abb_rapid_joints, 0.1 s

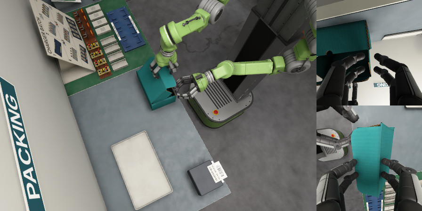R joints -19 2 55 60 53 -143 81, 539 -50 991, 12 -1 -99, 99 -12 12, 57, tips 18 -36 146, 18 37 146, -18 37 146, -18 -36 146. L joints -28 -29 17 99 -50 -26 -33, 514 55 928, 95 -15 -26, 20 97 16, 21, tips 18 19 146, 18 -18 146, -18 -18 146, -18 19 146. Torso joints 779. Base. Camera 804 392 1886, -17 -32 -93, -87 50 -2
T_ROB_R: MoveAbsJ [-19.3,1.7,55.1,60.0,53.3,-143.3,81.3], vmax, fine, tool0;
T_ROB_R: g_MoveTo 56.8;
T_ROB_R: Set_thumb [18.3,-35.8,146.4];
T_ROB_R: Set_index [18.4,37.0,146.3];
T_ROB_R: Set_middle [-18.4,37.0,146.4];
T_ROB_R: Set_ring [-18.4,-35.8,146.3];
T_ROB_L: MoveAbsJ [-28.2,-29.0,16.8,99.1,-50.1,-25.8,-33.2], vmax, fine, tool0;
T_ROB_L: g_MoveTo 20.7;
T_ROB_L: Set_thumb [18.3,18.7,146.3];
T_ROB_L: Set_index [18.4,-18.1,146.2];
T_ROB_L: Set_middle [-18.4,-18.3,146.4];
T_ROB_L: Set_ring [-18.4,19.3,146.1];
Set_torso [779.1];
Set_base [0.0,0.0,0.0];

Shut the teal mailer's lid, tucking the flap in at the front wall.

T_ROB_R: MoveAbsJ [-19.3,1.6,55.1,59.9,53.1,-143.2,81.7], vmax, fine, tool0;
T_ROB_R: g_MoveTo 55.7;
T_ROB_R: Set_thumb [18.3,-35.7,146.8];
T_ROB_R: Set_index [18.4,35.6,146.6];
T_ROB_R: Set_middle [-18.4,35.7,146.7];
T_ROB_R: Set_ring [-18.4,-35.7,146.8];
T_ROB_L: MoveAbsJ [-25.7,-36.2,31.0,96.8,-20.2,-34.3,-67.2], vmax, fine, tool0;
T_ROB_L: g_MoveTo 21.6;
T_ROB_L: Set_thumb [18.3,19.6,146.6];
T_ROB_L: Set_index [18.4,-18.4,146.1];
T_ROB_L: Set_ring [-18.4,19.7,146.0];
Set_base [0.1,0.0,0.0];
